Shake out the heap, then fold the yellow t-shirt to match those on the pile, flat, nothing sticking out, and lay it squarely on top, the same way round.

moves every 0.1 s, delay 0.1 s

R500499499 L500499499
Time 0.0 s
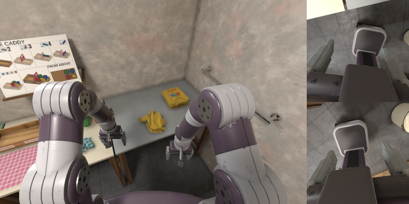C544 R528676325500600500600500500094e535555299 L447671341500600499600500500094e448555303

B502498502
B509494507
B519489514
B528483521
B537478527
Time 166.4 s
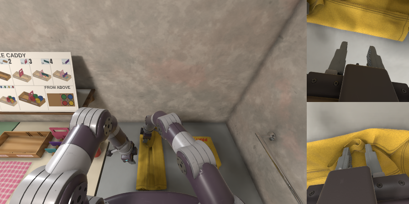C544 R481719376479598504501496600031e514614329 L470700332517598506501506400043e457578304

R487500497
R487498497
R490495497
R493490498
R499483498
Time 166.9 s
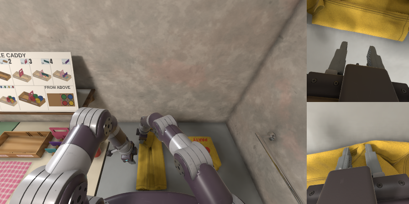C544 R474719375479598504501496600031e510615327 L470700332517598506501506400043e457578304

R507475497499500501503
R521469494
R533467491500500500504
R542470487
R545478483499499500504
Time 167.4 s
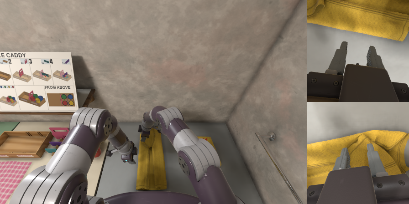C544 R483705372478598504501496600038e517596326 L470700332517598506501506400043e457578304

R539486483
R528492486499500499500
R515496491
hold
hold
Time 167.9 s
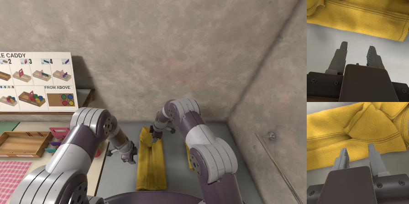C544 R497700366479598503501497600042e523588325 L470700333517598506501506400043e456578304

hold
R501499499 B496500500
B485501500
B470503500
B456504500
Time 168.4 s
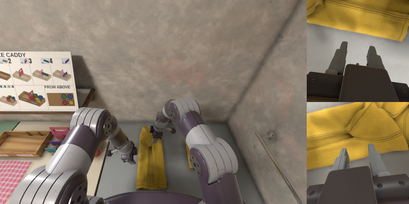C545 R498700364479598502501498600042e523588320 L469700331517598506501506400043e456578299

B447505500
B443505501
B446505501
B454504500
B466503500
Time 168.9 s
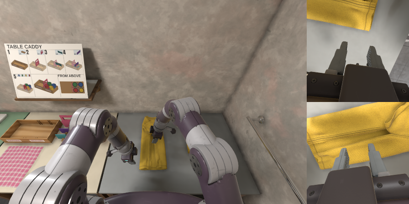C544 R498699367479598503501497600042e524588326 L470699333517598507501507400043e457578305

L501501502 B482502500
hold
hold
hold
hold
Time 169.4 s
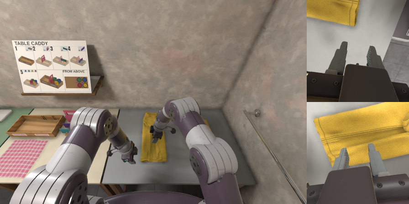C544 R498700366479598503501497600042e524588324 L470700332517598506501506400043e457578304

hold
hold
hold
hold
hold
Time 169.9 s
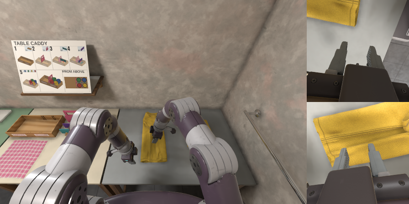C544 R498700366479598503501497600042e524588325 L470700333517598507501506400043e457578304

hold
R505499492 L502499500
R509500486501500499500 L504500502501500500497
R514501480502501499500 L507503504
R517503475503501499497 L509505505502500501500
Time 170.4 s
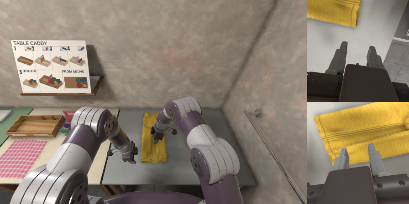C544 R500700363480598504501496600042e525586323 L471700333517598507501507400040e458579305

R518505474503500499500 L510506505
R517507474502500498500 L511508505
R515509476502501498500 L511510505502500500500
R513510478502501499500 L510512505502500500497
R511511480502500499500 L510512504502500500500
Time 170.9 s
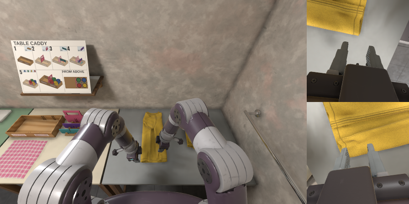C544 R508704350482598509503491600039e528585317 L476705336516598509501509400040e462584307

R509514480502500498495 L511514504502500500495
R508519481502500498500 L512516504503499500500
R507522483502500499500 L512519503
R505520487502501499500 L509517502502500500500
R503515491 L507513501502500500500
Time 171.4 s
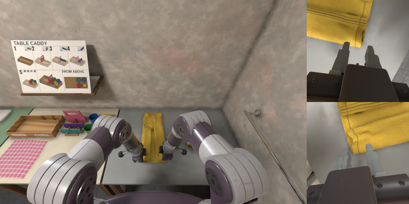C544 R513713341484598513502487599034e530593309 L482714339515598512501512401035e466594308

R501508495 L504506501
L501501500
hold
hold
R499502500501500499500 L496502499
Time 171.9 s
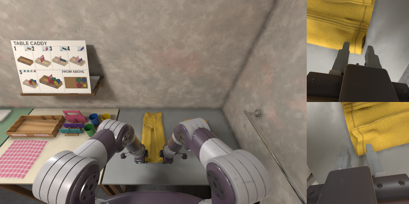C544 R513717340485598514503487599034e530596308 L483717339515598514502514401035e466596307

R498506501 L492505500500500501500
R498508501500499499500 L492507500
R499508501 L495508500500500501500
R499509500 L499510500
R500509499 L500510499
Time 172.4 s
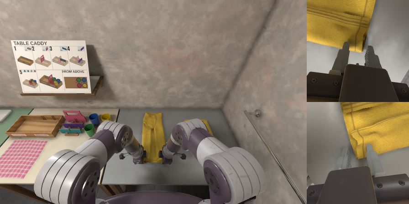C544 R513720341486598514502486599034e529599309 L480720339514598514501513401035e465598308

R500506499 L500506498
hold
hold
hold
hold
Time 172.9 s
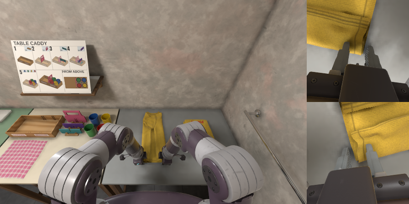C544 R512723341486598514502486599034e529601309 L480723339514598514501514401035e465601308

R500500499 L500500500
R500501499 L500501500
R500501499 L501502499
R500502500 L501502499
L500502500
R500501499
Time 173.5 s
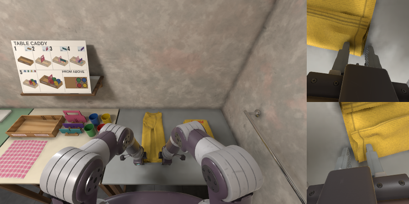C544 R512723341486598514502486599034e529602310 L481724340514598514501514401035e465602309

L500502500
R500502500
hold
R500501500501500500494 L500501500501500500493
L500501501
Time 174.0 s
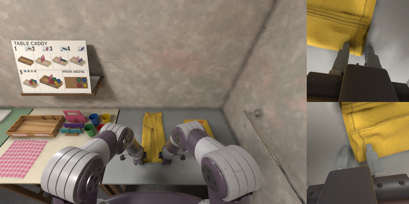C544 R512723341486598514502486599034e529602310 L481724340514598513501513401035e465602309

R500501504501500500494 L500501503501500500489
R500501503
R500501504500500500494 L500501503500500500493
R500500505 L500501503
R500500502501500500494 L500500503500500500495
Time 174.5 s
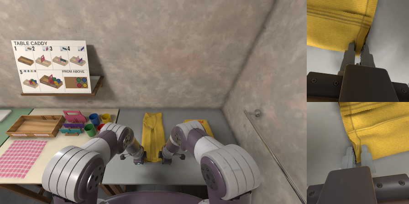C544 R512723342486598514502486599016e528602311 L481724341514598513502513401016e465602310

R500501502 L500500504
R500501502500500500497 L500501502500500500496
R500501502
R500501502 L500500501
R500501502 L501501502
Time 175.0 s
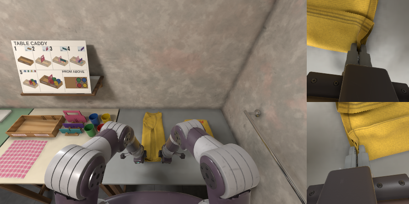C544 R512723344486598514502486599007e528602312 L481724342514598513502513401007e465603311

R500501502 L500501502
L500501501
hold
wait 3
R500497499 L500497501
R500493499499500500500 L500492502499500500500
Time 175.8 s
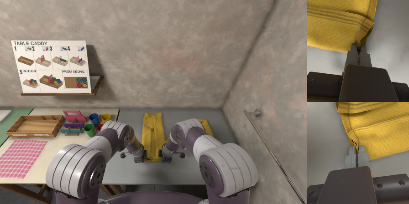C544 R512723344486598514502486599006e528602313 L481724343514598513501513401007e466602312

R500488500497500500495 L501485503498501500500
R500484501496500500500 L500481503497501500500
R500481501496500500500 L500479504497500500500
R500481502496500500500 L500480504496500500500
R500481504496500500500 L500480506496501500500
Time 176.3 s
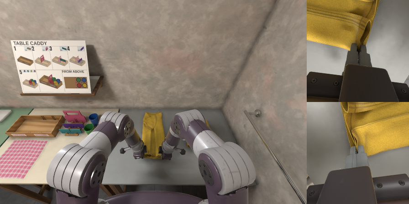C544 R512715345486599508502492600003e527592318 L481715345514599508501508400007e466593317

R500481506496500500500 L500481506496501500500
R500481508496500500500 L501481507496500500500
R500482508496499500500 L501482507496500500500
R500485507 L500485506
R500488506498500500500 L500489504498501500500
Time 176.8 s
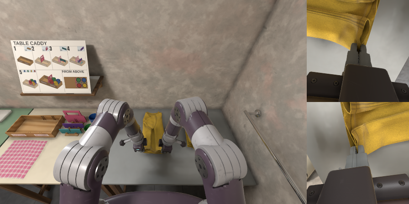C544 R512706349486599502501499600003e528584322 L481705349514599502500502400007e466585320

R500493503 L500494502
hold
hold
L500499499
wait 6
R501494501 L499494502
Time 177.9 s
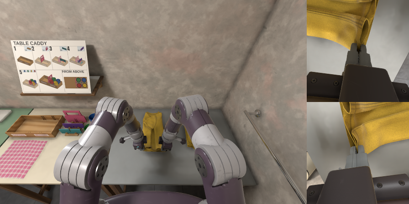C544 R512704350486599500501500600003e528583323 L481704350514599501499501400007e466584321

R501488505 L499488505
R500482509 L499482509500499501500
R499479512 L499478512
R500478514 L499477515
R500479516500499500500 L500478517499500500500
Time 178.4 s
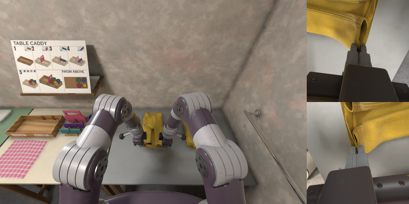C544 R512696354486599501501500600003e529578321 L480696355513599501500501400007e464578320

R500480519 L500480518
R500482520 L500482519
R500484521 L500484520
R500485521 L500485521
R501488518 L500488519
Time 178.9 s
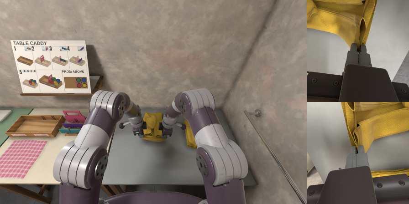C544 R512688364486599500500500600003e531576322 L480687364513599500500500400007e463577320

R501492513 L500491514
R500496506
L500498501
hold
R500499499
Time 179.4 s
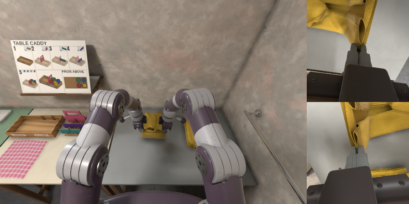C544 R512684370486599500500500600003e531577323 L480684370513599500500500400007e463578322

hold
hold
hold
hold
B504500500
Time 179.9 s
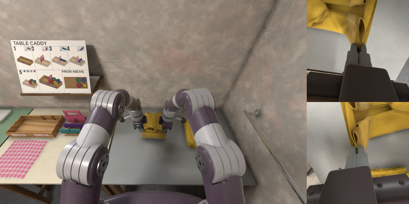C544 R512684370486599500500500600003e531577323 L480684370513599500500500400007e463578322

B514500500
B527501500
B539501499
B548501499
R500501502499500500500 B553501499
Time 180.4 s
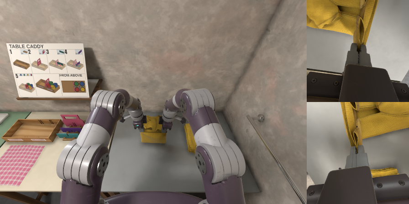C544 R513684371486599501500499600003e531577324 L480684371513599500500500400007e463578323

B554501499
B549501499
B542501499
B530500499
B518500500
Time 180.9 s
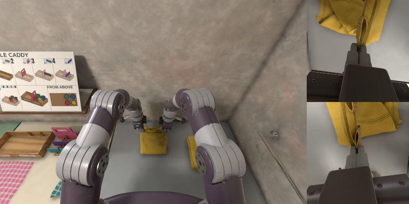C544 R513684369486599500500500600003e531577321 L481684369513599499500499400007e463577320

hold
hold
hold
hold
hold
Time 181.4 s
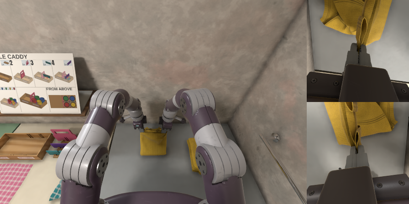C544 R512684370486599500500500600003e531577324 L480684370513599500500500400007e463578323

hold
hold
hold
R500501503 L500501502
R500504509 L499504508
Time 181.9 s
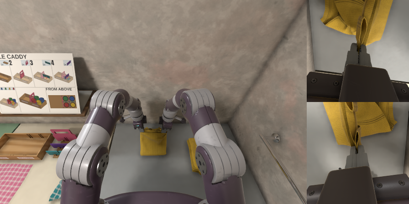C544 R512684371486599500500500600003e531578324 L480684371513599500500500400007e463578323

R500508515501500500500 L499508515501500500500
R499511518 L499511518
R499513518 L499513518502500499500
R499513517501500500500 L499513517502499499500
R500514516502500500500 L499514516502499500500
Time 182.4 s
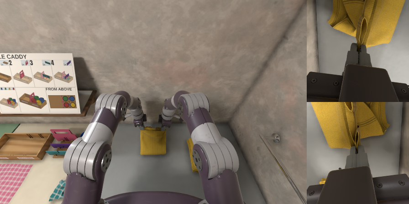C544 R512690380486599501500499600003e531587328 L480690380514599501500501400007e463587327

R500516514503500500500 L499516514502500500500
R500517513 L499517514502500500500
R499518513502501500500 L499518513503500500500
R499519512502501500500 L499519512
R500519510502500500500 L500519510502499500500
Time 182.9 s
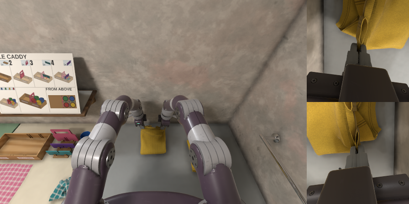C544 R512699387486599504501496600003e531596332 L480699387514599504500504400007e463596331

R500520509502500500500 L500519509502499500500
R500520508 L500520507
R500520507502500500500 L500521506502500500500
R500521505 L500521506
R500517503 L500517504
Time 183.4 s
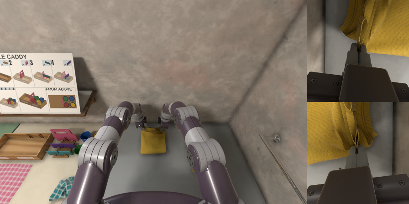C544 R512712392486599506500494600003e531611335 L480711392514599506501506400007e463611334

R500512502501501501500 L500512502
R500505501 L500505500
R500501499501500500500
L500499498501500500500
hold
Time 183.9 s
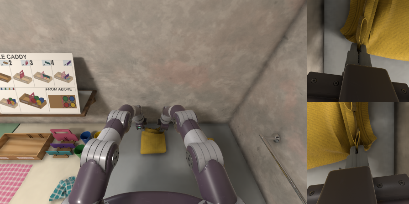C544 R512715393486599507501493600003e531615335 L480715393514599507501507400007e463614335

hold
hold
R500502498 L500502500
R500505498500500500510 L500504500500500500505
R500504499500500500508 L500504500
R500501502502500500507 L500501502502499500509
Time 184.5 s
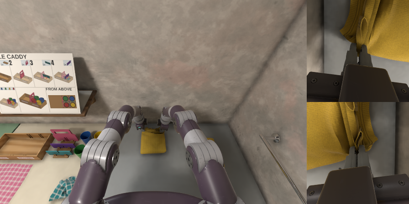C544 R511717392486599507501493600012e531616335 L480716393514599507501507400012e463616335

R500500502 L500500503
R500499503502501500510 L500499503503500500510
R500499504503501500500 L500499503503500500500
R500499504503501500500 L500499503503500500500
R500498503504500500500 L500498504503499500500
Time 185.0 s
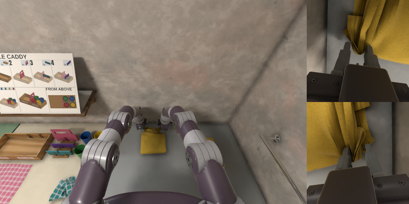C544 R511717395486598511502489599031e530617335 L480717395514598511501511401031e463617335

R501498503504500500500 L500497504504499500500
R500497503505501500500 L500497503505499500500
R500496503505501500500 L500496503505500500500
R500497501 L500497501503500500500
hold
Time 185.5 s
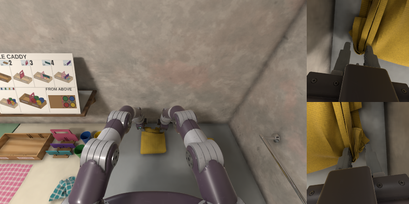C544 R511716397486597518503482598031e530615334 L480716397514597518502518402031e463615334

hold
hold
hold
hold
R500498503504501500500 L500499502504499500500
R500497507508501500500 L500499505508499500500
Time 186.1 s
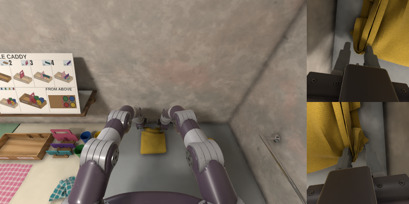C544 R511716398486597521503480598031e530614334 L480716398514597521503521402031e463614334

R500497509511501500500 L500498507510499500500
R500497509512501500500 L500496508511499500500
R501498507511502499500 L500497508511498500500
R501497507510502500500 L500497507510498500500
R500496506508501500500 L499496506508499500500
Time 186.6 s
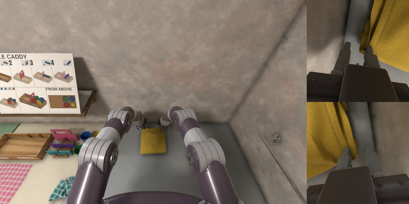C544 R512715403487591539506461592031e529612333 L480716402513591539506538408031e464612333

R500493504506501500500 L499492504506499500500
R500485500 L500485500
R500477496501500500503 L501477496501500500503
R500471489498499500500 L500472489498501500500
R500471482496499500506 L500471482496501500504
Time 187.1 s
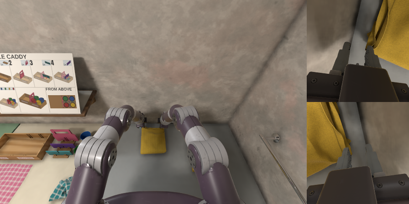C544 R512708403488589544506457590034e529606332 L480708402513589543506543410034e464607331

R500473474493499500500 L500473473493501500500
R500478466491499500503 L500477467491501500504
R500483461490499500500 L500483461490501500500
R500489459490499500504 L500489459490502500504
R500494462490498500500 L500495462491502500500
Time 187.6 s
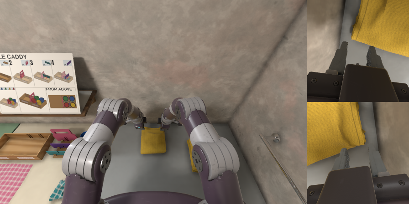C544 R512696385487594530505470595045e529587326 L479696385514595530504529405046e463588325

R500498467492499500500 L500498468492501500500
R500501476494499500500 L500501476493501500500
R500502484496499500500 L500502483
R500501492 L500501492498500500500
R500500496499500500503
